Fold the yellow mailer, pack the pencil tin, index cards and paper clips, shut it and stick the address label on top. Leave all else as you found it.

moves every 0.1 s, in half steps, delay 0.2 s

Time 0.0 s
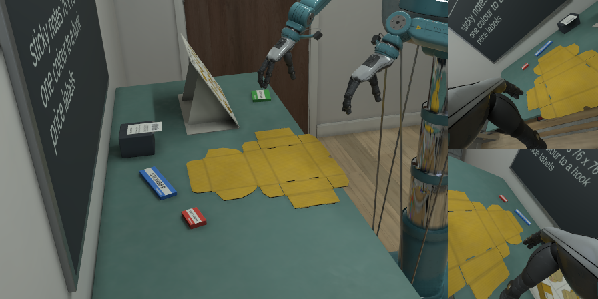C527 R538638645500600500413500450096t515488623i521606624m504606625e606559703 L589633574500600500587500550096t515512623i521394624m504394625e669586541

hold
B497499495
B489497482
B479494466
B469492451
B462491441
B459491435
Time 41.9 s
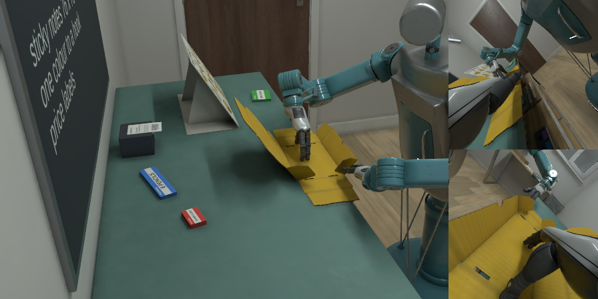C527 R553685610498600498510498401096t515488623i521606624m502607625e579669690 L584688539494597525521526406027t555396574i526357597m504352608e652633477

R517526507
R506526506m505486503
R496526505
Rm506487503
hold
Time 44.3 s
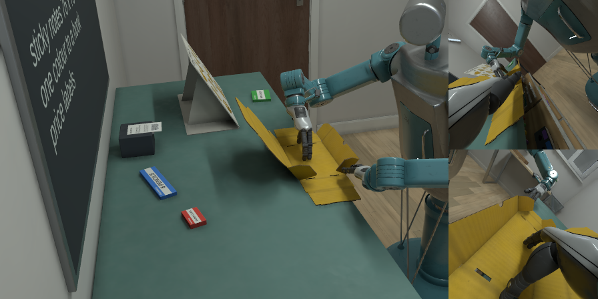C527 R554685611498600498509498400096t515488622i521606624m504606625e579670691 L584688539494597525521526406028t555396574i526357597m504350606e652633477

L513508473506492502500
Rm502492503 L527514446511482504500
L538520424515476505500
L543524415515474505500
L544530413515476505500
L537536419515478505500e567520514
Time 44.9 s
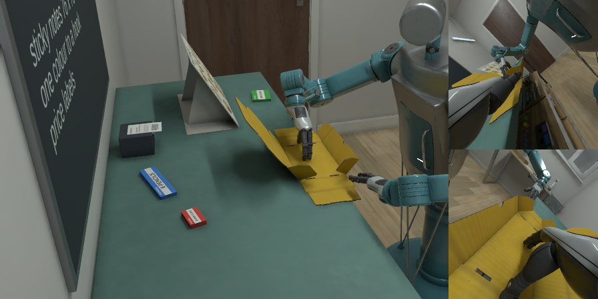C527 R554685611498600498510498400096t515488622i521606624m504606626e579670691 L589691527487594532532534412028t555396574i526357597m504350606e665637476

Rm502492502 L523550440510486503500
L505562462
L496574484
L492576504
L490552532
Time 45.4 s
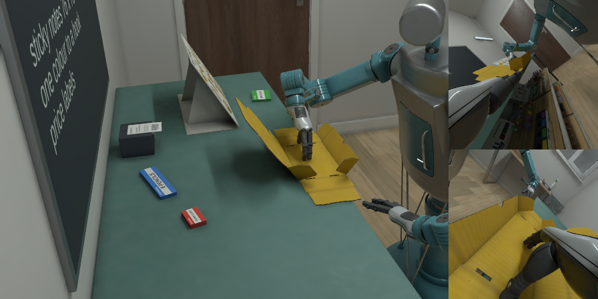C527 R554685611498600498510498400096t515488622i521606624m504606625e579670691 L596703512480590538542543420028t555396574i526357597m504350606e677640478

L485522556
Rm502493502 L484498564
Rm502493503 L485482554
L489458528496502499500
L492436506492506498500
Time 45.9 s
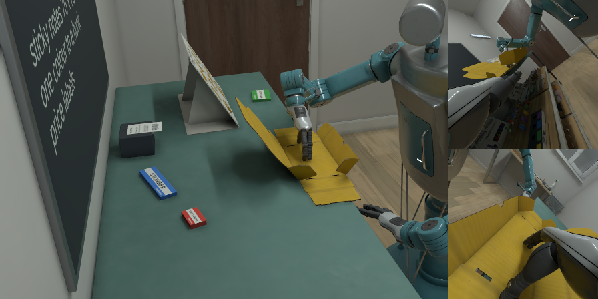C527 R554685611498600498510498400096t515488622i521606624m504606625e579670691 L593711523480591537542542420028t555396574i526357597m504350606e668640477

Rm502493503 L492418500487510494500
L489408503484512491500m500496495
L483404514480514490500m500496494
L479406527480514490500m500495493
L480414546480514492500m500495493
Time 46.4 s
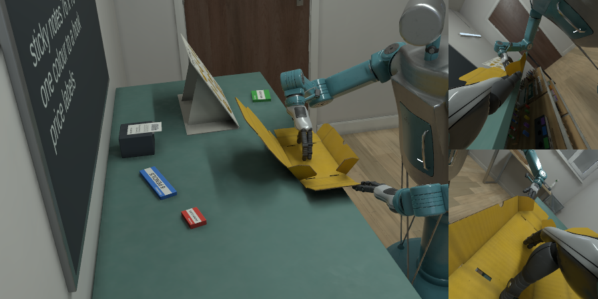C527 R554685611498600498510498400096t515488622i521606624m504606625e579670691 L590689525488596527536529412027t555396574i526357597m504350607e670638477

L481426561480512492500m500495492
Rm502494502 L482448578483506493500m500495492
L482470591485502493500m500495492
L484494598485500493500m500496492
L485514596485500495500m500497492
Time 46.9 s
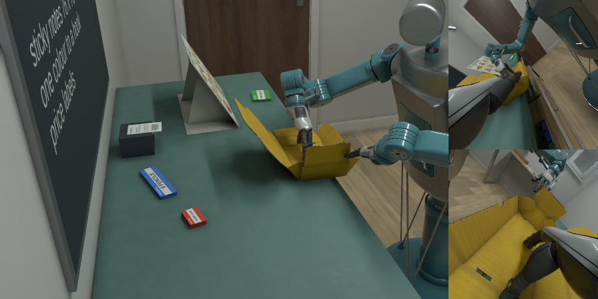C527 R554685611498600498510498400096t515488622i521606624m504606625e579670691 L587673539496599512531512406028t555396574i527357597m504348604e657632476

L487530584487500496500m501500496
L490538566490500497500
L495528538m501499498
hold
L500500487501502498500
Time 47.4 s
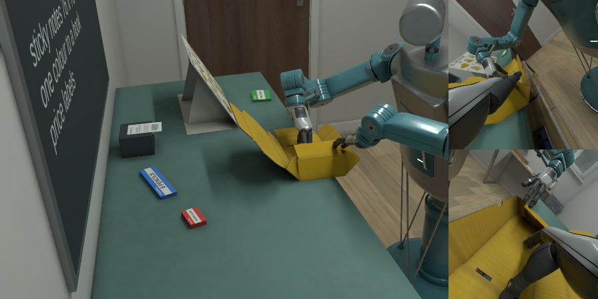C527 R554685611498600498510498400096t515488622i521606624m504606625e579670691 L584677560499600501531501405030t555396574i527357597m504345596e636627481

L503490471503502499500m501501502
L506480447506500500500m501501504
Rm502494503 L508474427510500503500
R503526503 L511478411511500504500m500503505
L511486405511500504500m500503504
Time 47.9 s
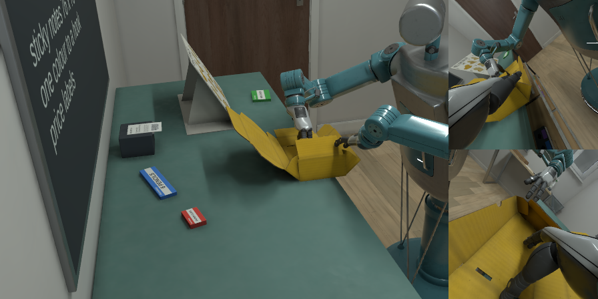C527 R554685611498600498510498400096t515488622i521606624m504606625e579670691 L585674554498600505531505405031t555396574i527357597m505343595e640628480

L511494405512500502500m500502504
L511498411510500501500m500503505
L507500429506500502500m500502503
L504502453504500501500m500501501
L501502475
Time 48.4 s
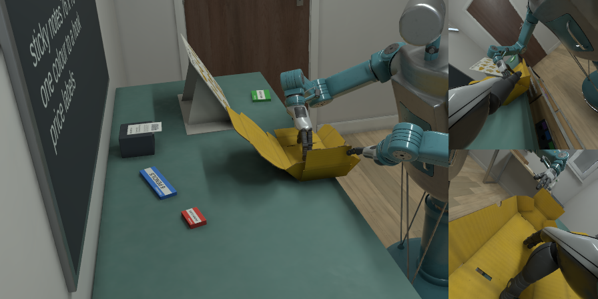C527 R554685611498600498510498400096t515488622i521606624m504606625e579670691 L588671530495599516530516406029t555396574i527357597m505347602e661634476

hold
hold
hold
R503510503 L480490502496502499500
R503492503 L463478505492502498500
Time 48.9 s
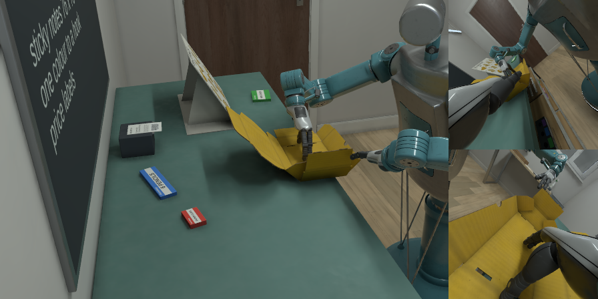C527 R554685611498600498510498400096t515488622i521606624m504607625e579670691 L589671527495598516530517406029t555396574i527357597m505347602e663634476

R501476503m503493502 L439462508487506496500e419464506
R496460505507502498500 L422448509481508494500e399452517
R493438508503506499500m499503498 L413440517478508495500
R487422515502508501500m498505498 L416446528480508496500
R481428534500514500500m498505498 L436460551486506498500
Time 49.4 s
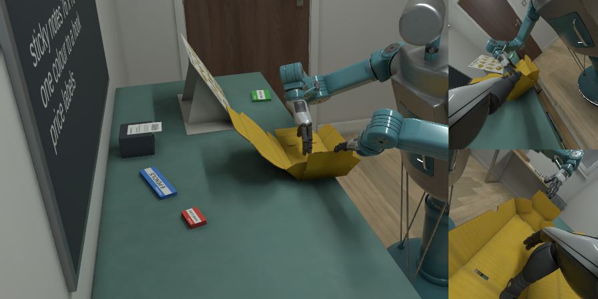C527 R554679612500600503509503400096t515488622i521606624m507600628e577666689 L575662528499600506526506404029t555396574i527357597m505347602e648628478

R473448554496520501500 L456476574492502498500
R466472577494524500500 L472488596
R461492593493528502500 L480494607497500501500
R459502598493530502500 L484500612
R459502600491530501500 L484504612502500501500e447480544
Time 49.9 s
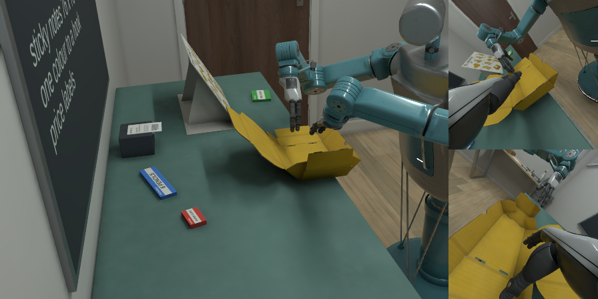C527 R546665628499600500490499401096t516488623i521606624m504606625e578659700 L561654549501600496523496403029t555396574i527357597m505347602e622618490

R457502598491528501500 L485516609503500497500e445482550
R460502590493528502500e538496560 L484528606504500495500
R470502570496522501500 L483536602504500493500
R481500549496514501500 L485536596504500493500
R490502524498508499500 L490532574504500495500
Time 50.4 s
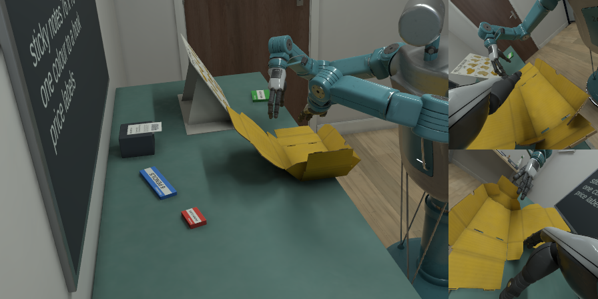C527 R536665650497600493467493406096t515488623i521606624m504606625e586660714 L557658575504600497522496403029t555396574i527357597m505347602e610614500

L490524551
L496512526
L500504508502500501500
hold
hold
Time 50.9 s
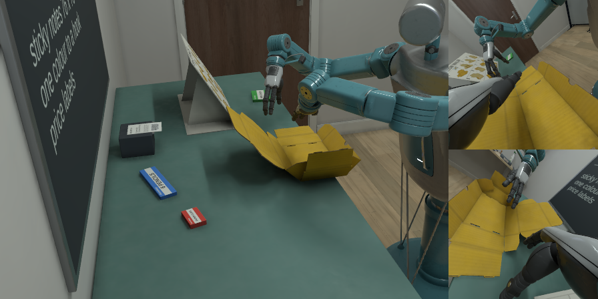C527 R535665654497600492462492408096t515488623i521606624m504606625e589659718 L556664589507600499522498403029t555396574i527357597m505347602e601615511

hold
hold
L503500499
hold
hold
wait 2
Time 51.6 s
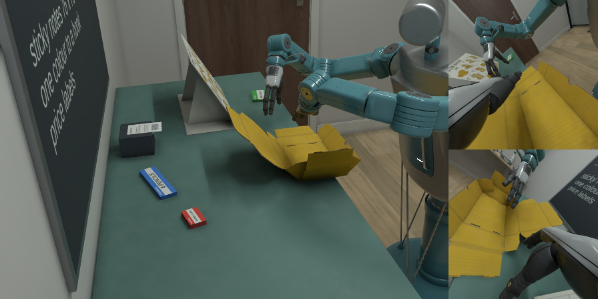C527 R535665654497600492462492408096t515488623i521606624m504606625e589659718 L556664589507600500522498403029t555396574i527357597m505347602e601615511

Lt504502501i500501502
Lt519519511i498509510m500506506
Lt522547530i496522520m499519516
Lt501576544i495530523m499537521
Lt458591541i496528518m500534515
Lt445573523i498518509m500527508
Lt457544506m500513503
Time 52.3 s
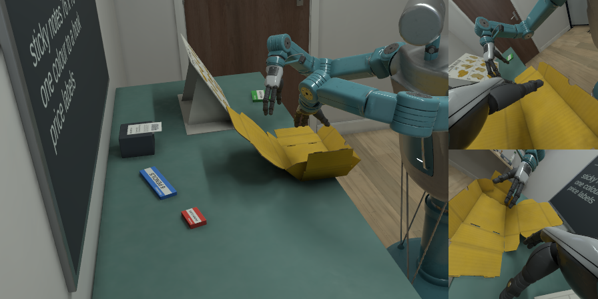C527 R535665654497600492462492408096t515488623i521606624m504606625e589659718 L556664589507600500522498403059t573451610i522381618m504374621e601615511

Lt476521497i500503501
hold
Lt493504498m500501500
hold
hold
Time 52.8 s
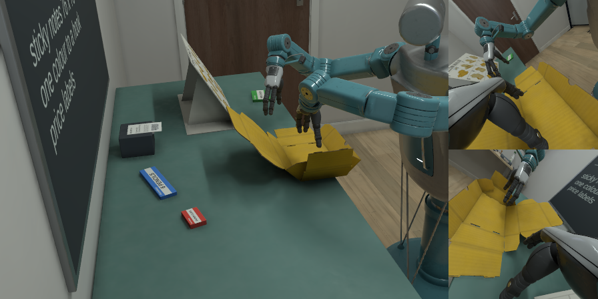C527 R535665654497600492462492408096t515488623i521606624m504606625e589659718 L556664589507600500522498403096t518511623i521397625m504393625e601615511

hold
hold
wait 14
R489506496 L499522502501500498500
R478516491 L499546504
R465530483 L499568504501500496500
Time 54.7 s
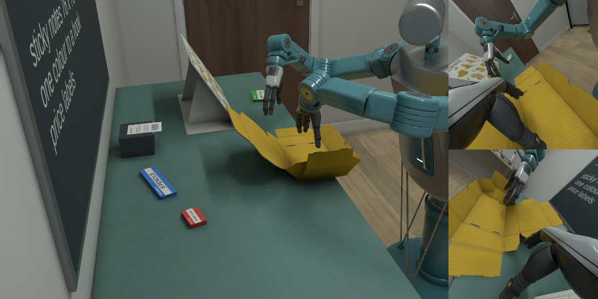C527 R535665654497600492462492408096t515488623i521606624m504606625e589659718 L556664589507600500522498403096t515512623i521397625m504394625e601615511

R461540477 L501574504503500497500
R466550475 L501570504503500497500
R477554474 L501558504501500496500
R489546480 L499546504
R500532487 L499538502
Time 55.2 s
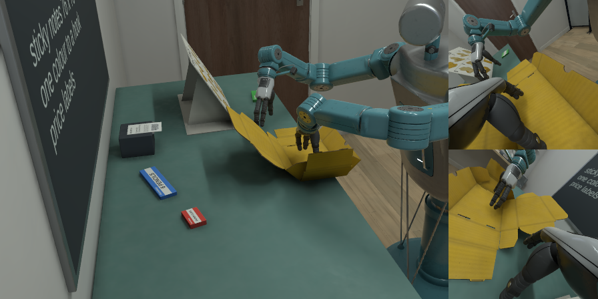C527 R526675649497600492462492408096t515488623i521606624m504606625e586662712 L556681590510599501522499403096t515512623i521397625m504394625e599624511

R518516491 L501526498
R531504493
R543494503
R553486510
R559482499 Lm497498502
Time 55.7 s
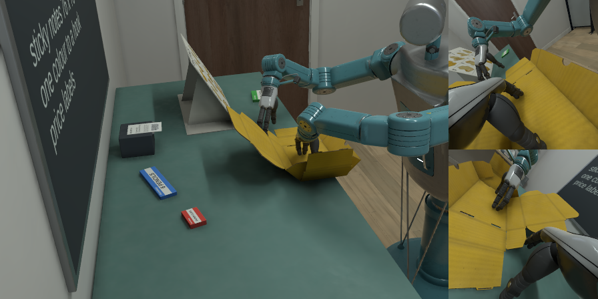C527 R531680646496600492462491408096t515488623i520607624m504606625e589666713 L556685591509599505522502403096t515512623i521396625m506395624e599627510

R555480479i502498501
R544482459
R534486445i502500500 Lm497497502
R520496435i502501500
R506504433500498500500
